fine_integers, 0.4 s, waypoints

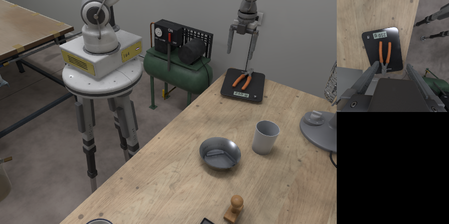R 473 326 147, 0 0 -100, -100 -5 0, 80. Camera 824 -634 670, -45 61 -65, 80 60 0
47278,32622,14667,-22796,21590,0,8000

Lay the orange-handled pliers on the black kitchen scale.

46962,32409,15190,-22826,21630,3,8000
